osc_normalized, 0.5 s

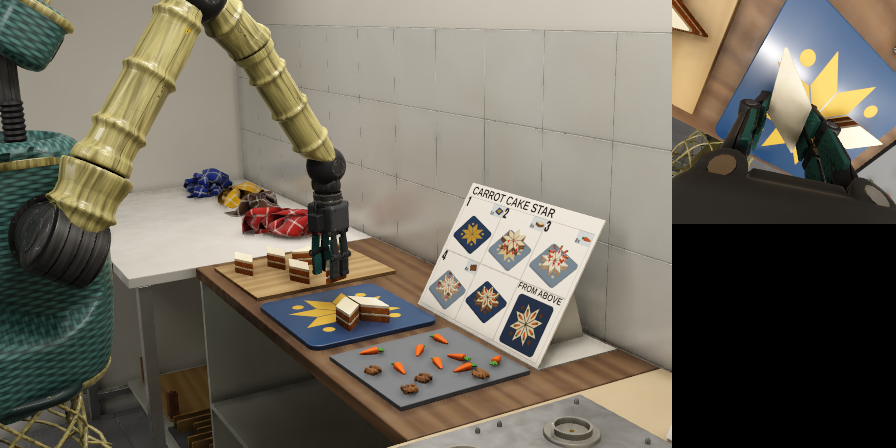R 668 -108 97, 1 1 -100, 25 -97 0, 42. Base. Camera -272 -1744 677, 49 84 -25, 86 -51 -4

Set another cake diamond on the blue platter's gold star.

[-0.480, -0.443, -0.021, 0.008, -0.002, -0.428, 0.26, 0.000, 0.000, 0.000]
